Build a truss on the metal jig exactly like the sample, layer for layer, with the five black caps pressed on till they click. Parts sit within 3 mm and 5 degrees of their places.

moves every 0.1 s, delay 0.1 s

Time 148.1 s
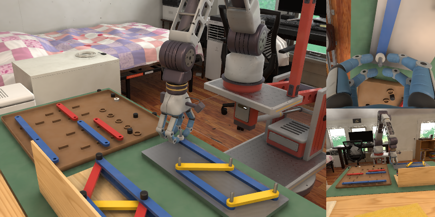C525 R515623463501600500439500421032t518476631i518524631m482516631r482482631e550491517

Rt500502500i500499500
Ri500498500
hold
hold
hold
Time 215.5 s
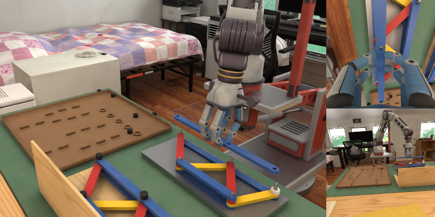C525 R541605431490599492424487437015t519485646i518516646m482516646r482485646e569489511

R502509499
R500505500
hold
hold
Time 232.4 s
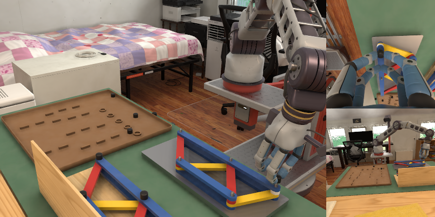C525 R565608402488598517421501439012t519487646i518514647m482506646r482494646e580520481

R500507500
R500506500
R500506500
R500505500
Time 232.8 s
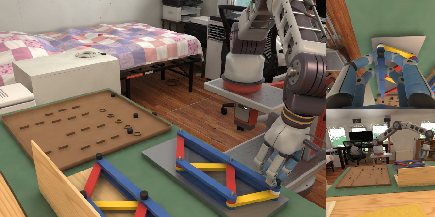C525 R565610402488598517421501439012t519487646i518515647m482506646r482494646e580521481

hold
R500499500
hold
R500500500
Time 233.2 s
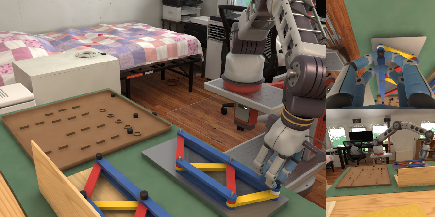C525 R566611402488598517421501439012t519487646i518515647m482506646r482494646e580521481

hold
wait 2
Rt500504498i500494498m500495498r500505498
Rt500499500i500499500m500499500r500501500
Ri500501500m500501500r500499500
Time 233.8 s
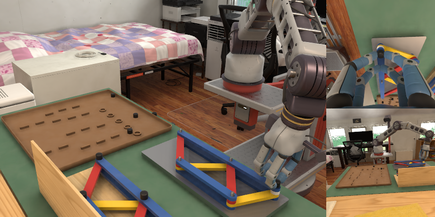C525 R566611402488598517421501439012t519487646i518515647m482506646r482494646e580521481

hold
Rt500499500i500501500m500501500r500499500
Ri500501500
Rt500495500i500505500m500505500r500495500
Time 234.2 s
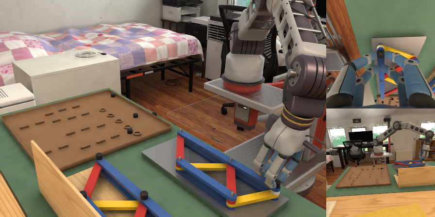C525 R566611402488598517421501439016t519485646i518516647m482507646r482492646e580521481

Rm500509500r500491500
R500499500i500502499m500509500r500491500
Rt500499500m500507500r500493500
R500498500498500499500t500501500i500498500
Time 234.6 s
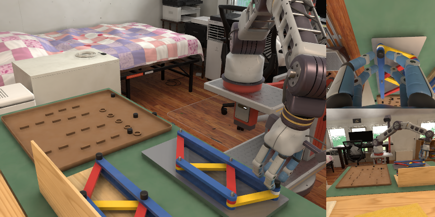C525 R566611402488598517421501439024t519480646i518520647m482515646r482485646e580521481

R499497501495500496500
R498494502492500494500
R498494502491500493500
R499494501491500493500
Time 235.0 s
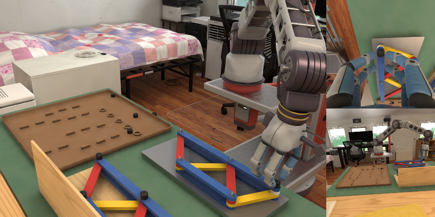C525 R565609402492599510421500439022t519481646i518519647m482518646r482482646e578516484

R499496501493500494500
R500497500496500496500
hold
hold
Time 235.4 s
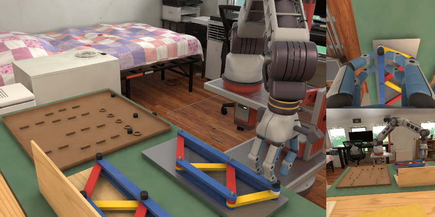C525 R565608402501600500421501439021t519481646i518518647m482518646r482482646e576510489

hold
Rt500503500i500496500m500498500r500502500
Rt500505500i500495500m500496500r500504500
Ri500494499
Rt500505500i500494499m500496500r500504500
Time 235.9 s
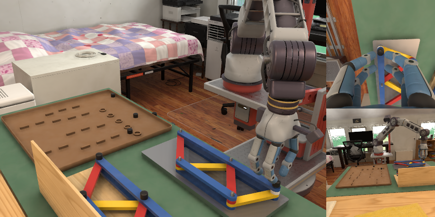C525 R565607402501600500421501439016t519484646i518516647m482517646r482483646e576510489

Rt500504500i500495500m500496500r500504500
Rt500504500i500496500m500496500r500504500
Rt500504500i500496500m500496500r500504500
Rt500504500i500495500m500496500r500504500
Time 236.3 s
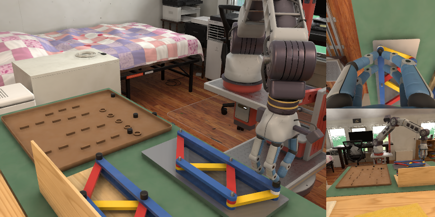C525 R565607402501600500421501439005t519489646i518510646m482512646r482488646e576510489

Rt500504500m500496500r500504500
Rt500504500i500497500m500496500r500504500
R500501500i500497500m500496500r500504500
R500503500t500503499i500494498m500496499r500504499
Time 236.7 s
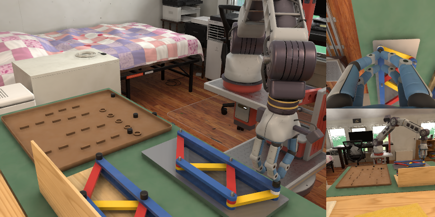C525 R565607402501600500421501439000t519493647i518507647m482508646r482492646e576510488

R500505500t500505498i500492497m500495498r500505498
R500506500r500505498
R500507501m500495498r500505498
R500509501
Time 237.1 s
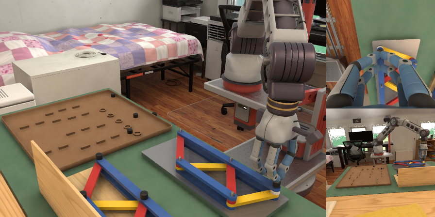C525 R565608402501600500421501439000t519493647i518505647m482506646r482494646e576510488

R500511501t500507497i500490496m500492496r500508496
R501512501
R500500500500500500500
R500500501501500500500
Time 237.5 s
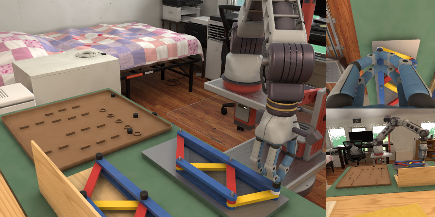C525 R565609402501600499421500439000t518493647i518505646m482506646r482494646e576510489

hold
Rt500508496i500488495m500491496r500509496
Rt500509496i500487494m500490495r500511495
Rt500510496i500486494m500488495r500512495
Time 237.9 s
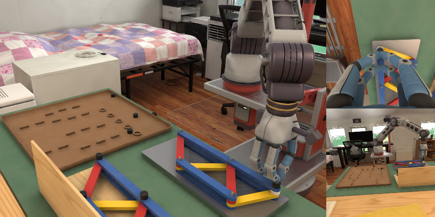C525 R565608402501600500421501439000t518494647i518505647m482506646r482494646e576510488

Rt500511495i500485493m500487494r500513494
R500497501t500510495m500488494r500512494
R500493501t500507497i500490496m500492497r500508497
Ri500489495r500508496
R500497500t500508497i500488495m500490496r500510496
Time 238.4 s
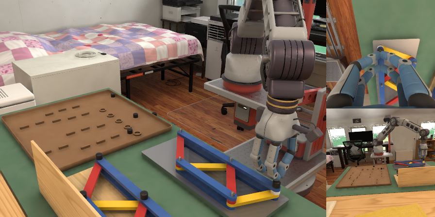C525 R565607402501600500421501439000t518494647i518505647m482506646r482494646e576509489

Rt500509496i500486494m500489495r500511495
Rt500510495i500485493m500487494r500512494
Rt500511495r500513494
R498500502500500501500t500505497i500491495m500493496r500507496
R495499506501499501500t500494499i500504498m500505499r500495499
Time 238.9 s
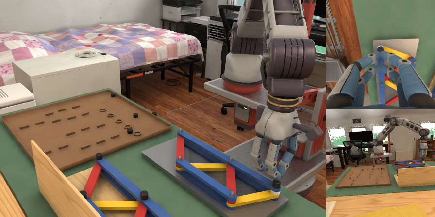C525 R565606402501600500421501439000t518494647i518505647m482506646r482494646e576509489

R490498512t500485499i500515499m500515500r500485500
R486499517501498500500t500485500i500517501m500516501r500484501
R481499523501497501500
R476499529501497501500r500495501
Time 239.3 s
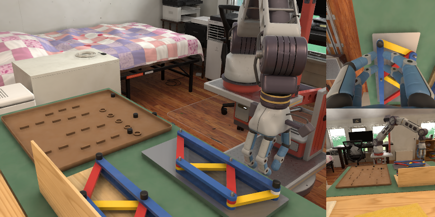C525 R561606407500600501422501437018t518482646i518516646m482517646r482483646e574506492

R470499535501497501500t500499500i500502500m500501500
R468499539502496502500t500501500
R466500541502495502500t500501500
R466499541502495502500
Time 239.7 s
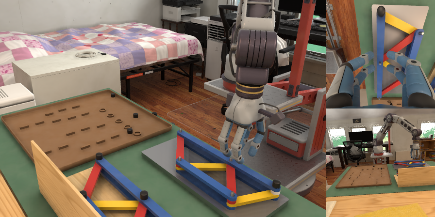C525 R550606421498600502425500434028t518478647i518522647m482522647r482478647e570498500

R465500542502496502500
R466500541502496502500
R466500541502496502500
R466500541503496502500
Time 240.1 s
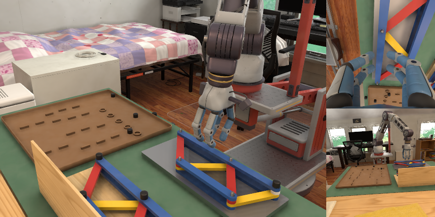C525 R535606439496600504430500429027t518479647i518522647m482522646r482478647e564491510

R466500541502496502500
R466500541502495502500
R465499542502495502500
R465500542502496502500
